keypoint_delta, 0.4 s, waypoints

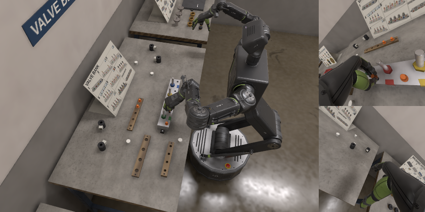R 303 993 1476, 1 100 0, -97 1 24, 96, tips 15 -12 123, 23 106 124, 6 106 125, -10 40 66, -21 39 60. L 58 1125 840, -6 100 -2, 97 6 22, 5, tips 15 -36 123, 24 -54 125, 6 -56 125, -10 -43 56, -22 -42 51. Base. Camera 1212, 0 80 61, 100 1 0

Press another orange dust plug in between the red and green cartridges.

R501500500499500500499499500t500500500i499500500m499500500r500499501l500500500 L502503500495500499503501501t501486495i499507497m500507496r500500500l501501501 B500500500
